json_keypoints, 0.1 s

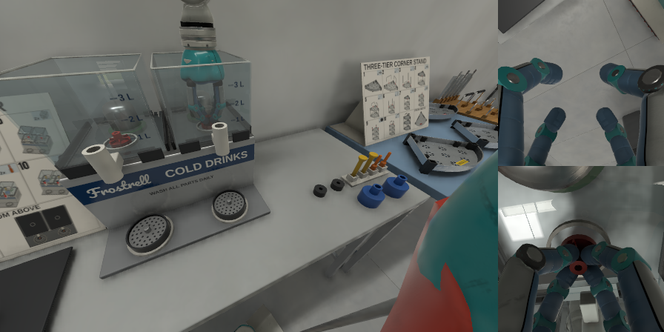R 482 -203 947, 1 3 -100, -93 -37 -2, 8, tips 0 -12 123, 9 0 123, 0 10 123, -12 0 122. L 272 428 943, 1 0 -100, 0 -100 0, 45, tips 0 30 123, 29 0 123, 0 -29 123, -29 0 123. Base. Head -38 40. Camera 143 -53 1103, 60 -47 -64, -62 -79 0
{"right": {"points": [480.8, -206.6, 1067.4, 494.9, -198.2, 947.7, 468.9, -208.4, 947.2], "thumb": [0.0, -11.7, 122.7], "index": [9.4, 0.0, 122.7], "middle": [0.0, 9.6, 122.8], "ring": [-12.3, 0.0, 122.4]}, "left": {"points": [270.8, 428.1, 1063.1, 271.9, 395.7, 943.1, 271.9, 461.0, 943.2], "thumb": [0.0, 29.6, 123.2], "index": [29.1, 0.0, 122.9], "middle": [0.0, -29.1, 122.9], "ring": [-29.1, 0.0, 122.9]}, "base": [0.0, 0.0, 0.000], "head": [-0.665, 0.697]}

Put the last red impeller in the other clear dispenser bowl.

{"right": {"points": [481.5, -206.6, 1062.0, 491.9, -199.6, 942.2, 473.3, -207.0, 941.9], "thumb": [-1.0, 3.0, 114.5], "index": [-4.1, -4.0, 115.2], "middle": [-4.0, -3.6, 115.6], "ring": [7.7, -4.0, 109.4]}, "left": {"points": [270.9, 428.2, 1063.0, 272.0, 395.4, 943.0, 272.0, 461.5, 943.1], "index": [29.7, 0.0, 122.6], "middle": [0.0, -29.6, 122.6], "ring": [-29.6, 0.0, 122.6]}, "base": [0.2, 0.0, 0.000]}
